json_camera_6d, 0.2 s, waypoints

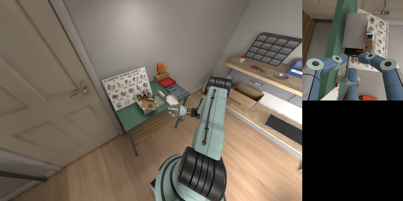R 159 76 889, -92 -11 38, -1 -95 -30, 25, tips 0 -20 147, 18 10 147, -18 10 146. Base. Camera 769, 0 -68 -73
{"arm": {"position": [0.159, 0.076, 0.889], "rotation": [-0.392, 0.279, -0.877, -0.008, -0.954, -0.300], "gripper": 0.025, "thumb": [0.000, -0.020, 0.147], "index": [0.018, 0.010, 0.147], "middle": [-0.018, 0.010, 0.146]}, "base": [0.000, 0.000, 0.000]}

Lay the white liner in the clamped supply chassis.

{"arm": {"position": [0.195, 0.077, 0.908], "rotation": [-0.533, 0.088, -0.842, 0.109, -0.979, -0.171], "gripper": 0.025, "thumb": [0.000, -0.020, 0.147], "index": [0.017, 0.010, 0.146], "middle": [-0.017, 0.010, 0.147]}, "base": [0.000, 0.000, 0.000]}
